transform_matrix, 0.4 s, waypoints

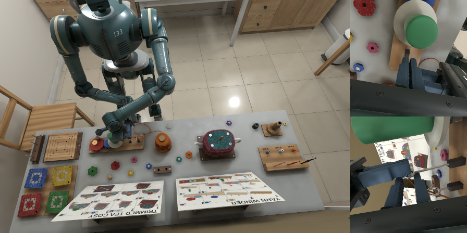R 505 33 118, 100 1 -9, -9 -1 -100, 20. L 506 5 121, 0 -1 -100, -100 0 0, 2. Base. Camera 869 275 1052, -44 2 -90, 9 100 -2
right matrix: 0.011 -0.088 0.996 0.505 -1.000 -0.007 0.011 0.033 0.006 -0.996 -0.088 0.118; gripper: 0.020
left matrix: -0.004 -1.000 0.000 0.506 -1.000 0.004 -0.006 0.005 0.006 0.000 -1.000 0.121; gripper: 0.002
base: 0.000 0.000 0.000

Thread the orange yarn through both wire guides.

right matrix: 0.011 -0.089 0.996 0.483 -1.000 -0.011 0.010 0.032 0.010 -0.996 -0.089 0.120
left matrix: -0.004 -1.000 0.000 0.506 -1.000 0.004 -0.007 0.005 0.007 0.000 -1.000 0.121; gripper: 0.003
